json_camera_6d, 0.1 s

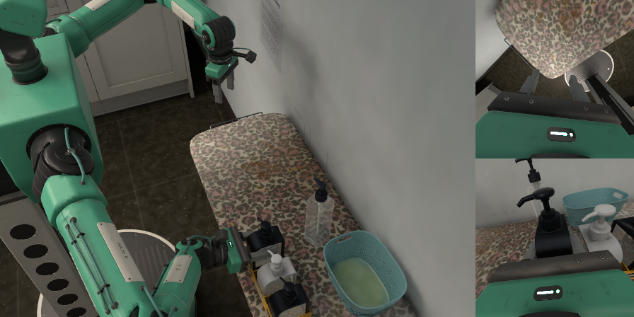R 79 219 1230, 94 -11 32, 31 67 -68, 50. L -40 -201 1442, 6 69 72, -48 65 -58, 62. Base. Camera 1882, -6 -69 -72
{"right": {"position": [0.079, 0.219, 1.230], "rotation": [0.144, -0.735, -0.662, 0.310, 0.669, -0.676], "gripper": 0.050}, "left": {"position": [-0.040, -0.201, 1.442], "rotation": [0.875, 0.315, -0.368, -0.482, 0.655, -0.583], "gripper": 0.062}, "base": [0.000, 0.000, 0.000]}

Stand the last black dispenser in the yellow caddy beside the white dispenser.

{"right": {"position": [0.080, 0.223, 1.232], "rotation": [0.138, -0.721, -0.679, 0.310, 0.683, -0.662], "gripper": 0.040}, "left": {"position": [-0.039, -0.201, 1.442], "rotation": [0.874, 0.317, -0.369, -0.483, 0.654, -0.583], "gripper": 0.062}, "base": [0.000, 0.000, 0.000]}
